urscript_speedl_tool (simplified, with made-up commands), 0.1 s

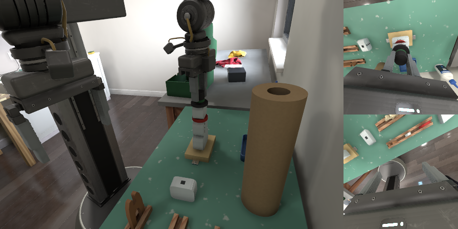R -186 171 275, 0 100 0, -58 0 -82, 110. L 57 221 512, 0 100 0, 67 0 74, 30. Base. Camera 422, -5 48 88, 99 10 0

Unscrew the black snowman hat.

right: speedl(in_tool([0.000, 0.000, 0.000, 0.00, 0.00, 0.00]), a=5)
right: rq_move(0)
left: speedl(in_tool([0.000, 0.000, 0.000, 0.00, 0.00, -2.13]), a=5)
left: rq_move(253)
set_base([0.000, 0.000, 0.00])
